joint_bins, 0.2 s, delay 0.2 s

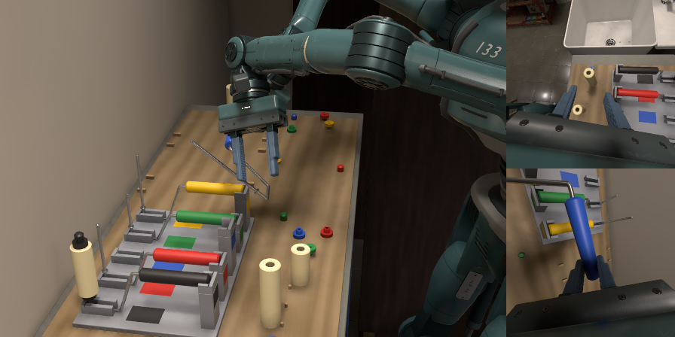R joints 114 41 -119 114 -116 63 0, 531 -173 220, 58 -4 -81, 80 -13 58, 23. L joints 110 -2 -118 66 -78 108 122, 508 93 257, -2 62 -78, 90 -33 -29, 48. Torso joints 477. Base. Camera 589 1097 807, -6 -88 -48, -100 8 -2

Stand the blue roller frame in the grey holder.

121 99 132 131 107 146 157 0 133 133 120 126 145 137 140 111 127 128 128 128
